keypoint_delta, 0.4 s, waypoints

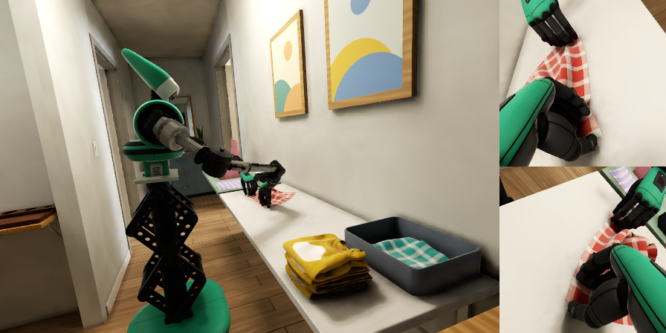R 46 393 1184, 1 100 0, -48 0 88, 29, tips 15 25 124, 21 70 125, 4 68 125, -13 68 122, -28 70 109. L -48 392 1415, 1 100 -1, -54 1 84, 28, tips 15 -25 124, 21 -68 126, 4 -69 125, -13 -68 121, -28 -70 109. Base. Camera 408, -1 16 99, 100 9 0

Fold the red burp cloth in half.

R499504503494500509505501489t500506500i500495500m500493500r500492500l500492500 L502504497507500488491501513t500493500i500510500m500508500r500507500l500508500 B500500500
